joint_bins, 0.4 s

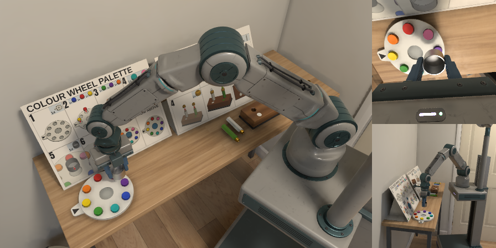R joints -46 48 -6 84 6 49 55, 502 393 92, -1 0 -100, -31 -95 0, 42. Torso joints 580. Base. Camera -2 668 893, 43 -52 -74, -77 -64 0

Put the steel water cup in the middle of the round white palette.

122 155 130 90 129 139 136 76 128 128 128 128
